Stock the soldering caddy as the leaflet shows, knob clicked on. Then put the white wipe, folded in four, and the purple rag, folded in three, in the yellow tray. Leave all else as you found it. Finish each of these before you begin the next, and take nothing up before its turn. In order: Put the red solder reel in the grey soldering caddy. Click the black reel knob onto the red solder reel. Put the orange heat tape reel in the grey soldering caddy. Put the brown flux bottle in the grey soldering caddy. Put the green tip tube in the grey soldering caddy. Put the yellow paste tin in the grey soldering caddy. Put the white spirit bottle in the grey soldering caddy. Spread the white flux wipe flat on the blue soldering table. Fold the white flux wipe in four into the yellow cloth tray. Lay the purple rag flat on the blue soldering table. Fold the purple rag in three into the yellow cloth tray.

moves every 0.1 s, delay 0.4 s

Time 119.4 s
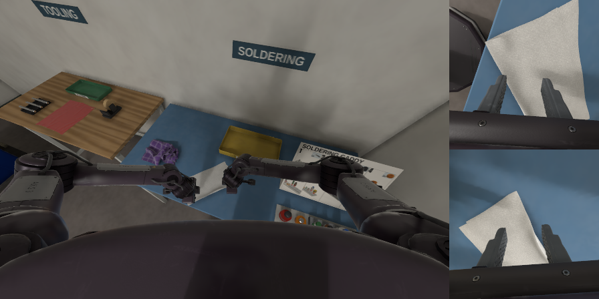C557 R506691319499598522494522403046e578594289 L459690310503598520504480598046e394579286 E500557

R488498496498518502500 L507498519496518501500
R488498496497517502500 L506497519497518501500
R488498496497517502500e484505498 L506497518497518501500
R488498496498518503500e486504498 L506497518497518501500
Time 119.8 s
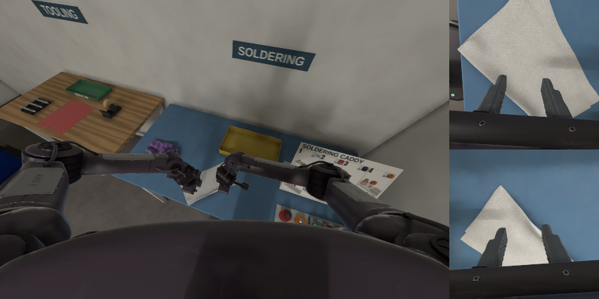C557 R500690318502599516467516407046e571599287 L462690319508599514531485594046e398576291 E500557

R488498496498518503500 L507498518497518501500
R488498496498518503500 L506498519497518502500
R488497496498518503500 L506497519497518502500
R488498496499518503500 L506497519497518502500
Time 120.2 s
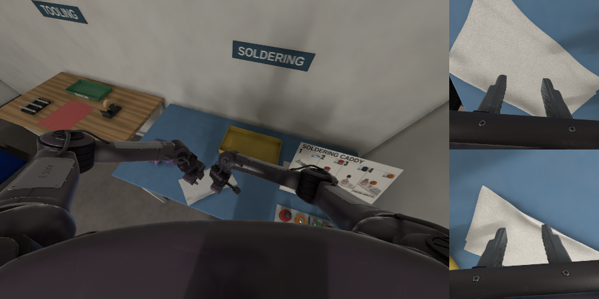C557 R494689317503599512443511419046e564602285 L465689328509599506556490582046e405573297 E500557

R487498497499518503500 L506497519498518502500
R488498497499517504500 L505498518498517502500
R489497497500515504500 L504498516498516503500
R492498497500511502500 L504498512499512502500
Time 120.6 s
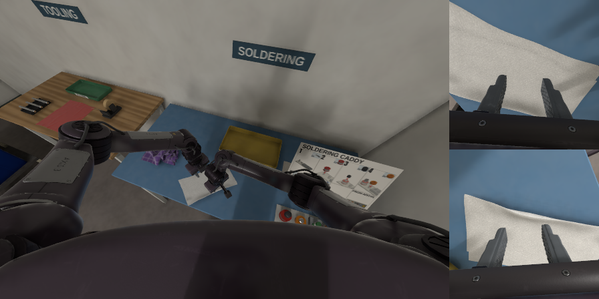C557 R489689315501600508422506438046e559605283 L468689336508600498577495564046e415571303 E500557

R496499498500506501500
L500499500
hold
hold
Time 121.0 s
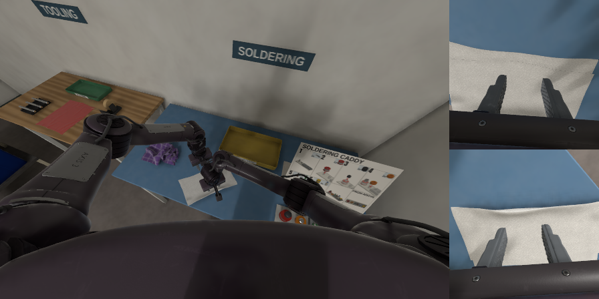C557 R483688314498600507409501458046e556608279 L470688344503600494591500542046e427570307 E500557

R501511499500498500500 L500511497
R501524500500497500500 L499523496500498500500
R501530500500497500500 L498530494500497500500
R500530500500497500500 L498530495501497500500
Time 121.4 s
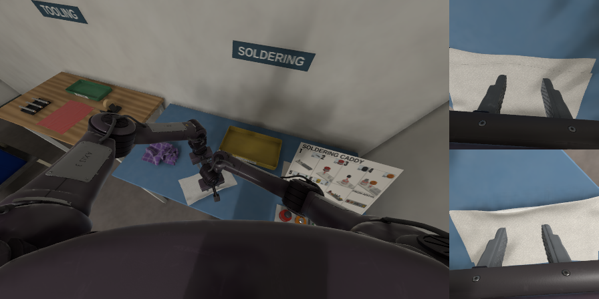C557 R483688314498600507408501461046e555608279 L470688345503600494591500540046e429570307 E500557

R501525500501497501500 L499526496501497500500
R501519500501498501500 L499520497
R501515499 L500515498
R501511499 L500511498500500501500
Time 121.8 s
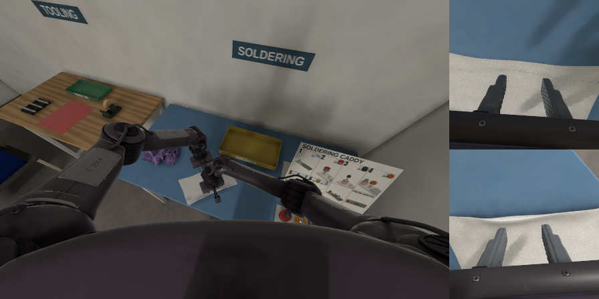C557 R483699314498600507409501458046e553608279 L469699344503600493590500543046e432576305 E500557

R501506499
L500503498
hold
hold
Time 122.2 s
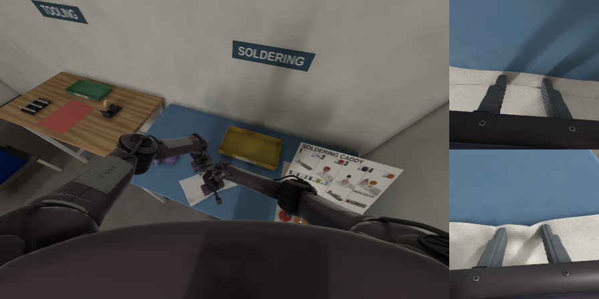C557 R483707315497600507410501456046e551608279 L468707343503600494589500545046e438584302 E500557

R501503499500500499490 L500502498500500500490
R501503499500500499490 L500502498500500500490
R501503499500500500490 L500502498499500500490
hold
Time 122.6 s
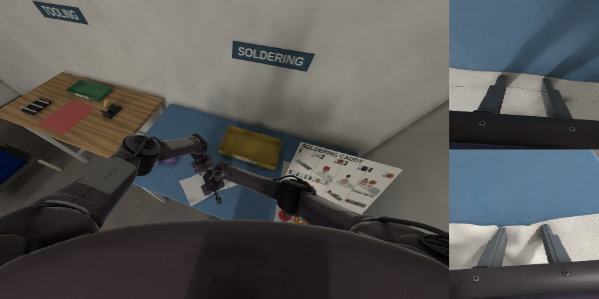C557 R482708316497600507410500456046e550608280 L468708344503600494589500545046e440585303 E500557

R503503499500501499490
R503503499500501499490 L500503498500500500490
R503503499500500499490 L500502497500500500490
R503503499500500500490 L500502497500500500490
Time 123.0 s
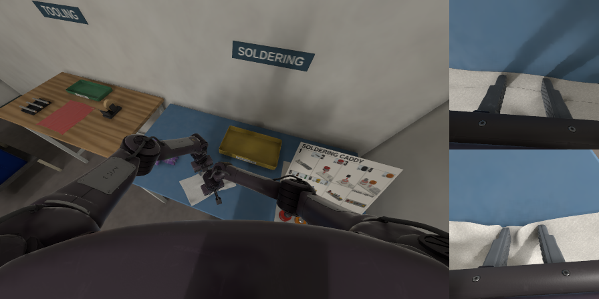C557 R482708316496600507411500455036e550608280 L468707344503600494589500545046e440585303 E500557

R503503499500500500490 L500502497499500500490
L500502497499500500490
R502503499500500499491 L500503497500500500490
R502503499500500499491 L499503497500500500490
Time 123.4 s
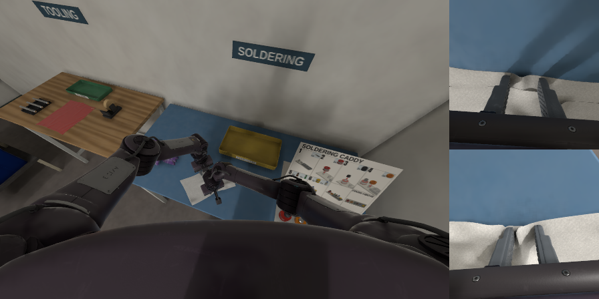C557 R482708316497600507410500455026e550608280 L469707344503600494589500545036e440585303 E500557

L498502497500500500491
L499502497499500500494
R503503499500500499495
hold
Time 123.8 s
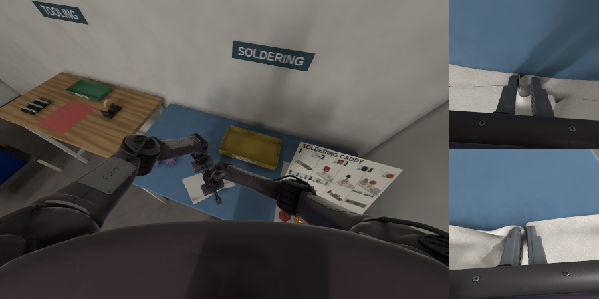C557 R482708316497600507411500455008e550608280 L469707344503600494589500545012e440585303 E500557

L500503498
hold
hold
hold
